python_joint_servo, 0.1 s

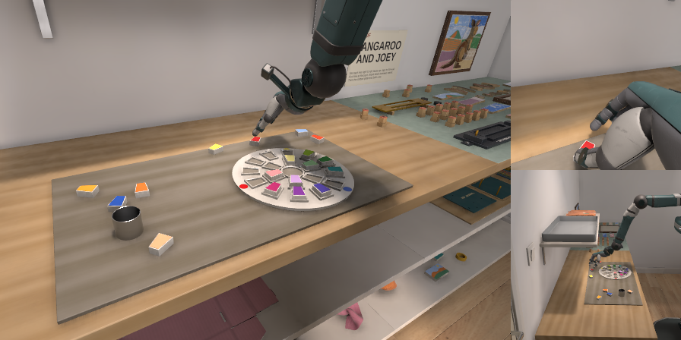R joints 5 83 77 -32 49, 732 -27 50, 42 42 -81, 74 -67 3, 18, tips 15 24 125, 15 70 126, 6 44 68. Torso joints 859. Base. Camera 134 352 318, 74 -46 -48, -51 -86 4
arm.servo_j([0.093, 1.447, 1.352, -0.553, 0.856])
arm.gripper.move(0.018)
arm.move_thumb(0.015, 0.024, 0.125)
arm.move_index(0.015, 0.070, 0.126)
arm.move_middle(0.006, 0.044, 0.068)
torso.move(0.859)
base.move(0.000, 0.000, 0.000)

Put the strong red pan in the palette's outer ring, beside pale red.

arm.servo_j([0.084, 1.387, 1.307, -0.304, 0.533])
arm.move_middle(0.006, 0.044, 0.070)
